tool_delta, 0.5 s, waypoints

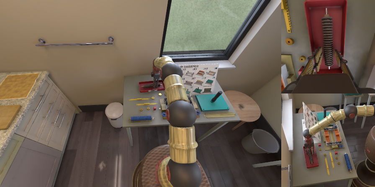R 145 911 801, 0 100 0, -14 0 99, 45. Base. Camera 951, 0 80 60, 100 0 0

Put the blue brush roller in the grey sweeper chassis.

R502496463500500500508
